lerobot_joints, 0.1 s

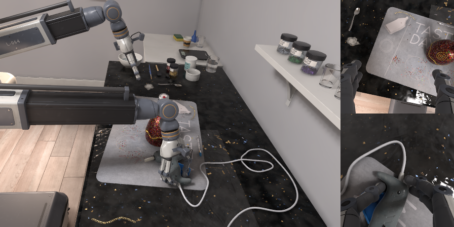R joints -7 87 265 -23 -77 159, 783 -174 32, 22 -36 -91, -86 -52 0, 38, tips 0 -30 144, 12 21 144, -12 29 146. L joints 8 108 103 -1 -86 91, 632 254 232, 36 7 -93, 15 -99 -2, 126, tips 0 75 146, 12 -74 147, -12 -74 147. Torso joints 536. Camera 617 -738 690, 16 81 -56, 99 -11 11
{"right_j1.pos": -7.0, "right_j2.pos": 86.6, "right_j3.pos": 265.4, "right_j4.pos": -23.1, "right_j5.pos": -76.9, "right_j6.pos": 159.3, "right_grip.pos": 30, "right_thumb_x.pos": 0.0, "right_thumb_y.pos": -30.2, "right_thumb_z.pos": 144.0, "right_index_x.pos": 11.5, "right_index_y.pos": 21.0, "right_index_z.pos": 144.5, "right_middle_x.pos": -11.5, "right_middle_y.pos": 29.2, "right_middle_z.pos": 146.3, "left_j1.pos": 7.7, "left_j2.pos": 108.3, "left_j3.pos": 102.8, "left_j4.pos": -1.2, "left_j5.pos": -86.5, "left_j6.pos": 90.7, "left_grip.pos": 100, "left_thumb_x.pos": 0.0, "left_thumb_y.pos": 75.1, "left_thumb_z.pos": 145.9, "left_index_x.pos": 11.5, "left_index_y.pos": -73.9, "left_index_z.pos": 146.8, "left_middle_x.pos": -11.5, "left_middle_y.pos": -73.9, "left_middle_z.pos": 146.5, "t1.pos": 536.3}

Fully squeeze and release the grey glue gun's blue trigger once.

{"right_j1.pos": -7.0, "right_j2.pos": 87.7, "right_j3.pos": 264.9, "right_j4.pos": -23.0, "right_j5.pos": -77.8, "right_j6.pos": 158.8, "right_grip.pos": 39, "right_thumb_x.pos": 0.0, "right_thumb_y.pos": -34.2, "right_thumb_z.pos": 145.0, "right_index_x.pos": 11.5, "right_index_y.pos": 31.2, "right_index_z.pos": 146.2, "right_middle_x.pos": -11.5, "right_middle_y.pos": 32.1, "right_middle_z.pos": 146.3, "left_j1.pos": 7.7, "left_j2.pos": 108.3, "left_j3.pos": 102.8, "left_j4.pos": -1.2, "left_j5.pos": -86.5, "left_j6.pos": 90.7, "left_grip.pos": 100, "left_thumb_x.pos": 0.0, "left_thumb_y.pos": 75.1, "left_thumb_z.pos": 145.9, "left_index_x.pos": 11.5, "left_index_y.pos": -73.5, "left_index_z.pos": 146.3, "left_middle_x.pos": -11.5, "left_middle_y.pos": -73.6, "left_middle_z.pos": 146.5, "t1.pos": 536.3}
